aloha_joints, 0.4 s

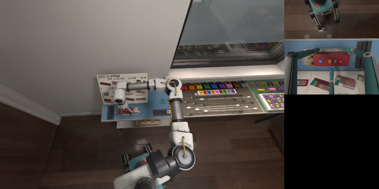R joints 97 30 -100 97 -91 82 -153, 505 -35 48, 2 -2 -100, 77 64 0, 95, tips 0 -54 199, 46 27 199, -47 27 199. Torso joints 304. Base. Head -22 60. Camera 103 -31 1009, 46 -19 -87, -38 -92 0
[1.686, 0.516, -1.746, 1.695, -1.580, 1.423, -2.662, 0.54, 0.000, -0.054, 0.199, 0.046, 0.027, 0.199, -0.047, 0.027, 0.199, 0.304, 0.000, 0.000, 0.000, -0.392, 1.049]

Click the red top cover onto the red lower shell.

[1.717, 0.520, -1.724, 1.703, -1.549, 1.457, -2.661, 0.57, 0.000, -0.057, 0.199, 0.049, 0.028, 0.199, -0.049, 0.028, 0.199, 0.304, 0.000, 0.000, 0.000, -0.392, 1.049]
